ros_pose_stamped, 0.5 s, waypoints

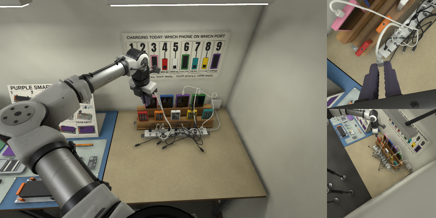R 800 50 247, 12 -7 -99, -57 -82 -1, 11. Base. Head -3 44. Camera 252 -4 725, 72 -3 -69, -5 -100 0
pose: {position: {x: 0.8004, y: 0.0502, z: 0.2472}, orientation: {x: 0.952, y: -0.298, z: 0.065, w: 0.014}}
gripper: {position: 0.0106}
base: {forward: 0.0000, left: 0.0000, turn_left: 0.000}
head: {pan: -0.047, tilt: 0.767}

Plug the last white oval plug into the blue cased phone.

pose: {position: {x: 0.8725, y: -0.0324, z: 0.2462}, orientation: {x: 0.947, y: -0.057, z: 0.315, w: 0.018}}
gripper: {position: 0.0000}
